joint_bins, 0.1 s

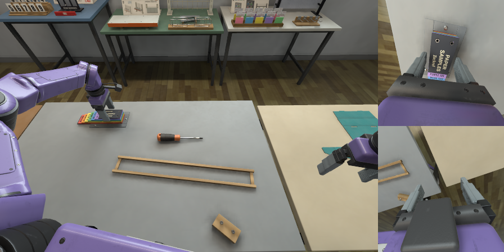R joints 149 89 44 126 -38 -125 81, 380 -360 1019, 0 0 -100, 0 -100 0, 94. L joints 112 49 36 62 100 78 -101, 577 486 873, 0 0 -100, -98 -20 0, 68. Torso joints 739. Base. Camera 124 14 1448, 61 12 -79, 19 -98 0

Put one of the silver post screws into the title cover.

128 128 128 128 128 128 128 255 132 129 127 130 127 131 128 76 128 128 128 128
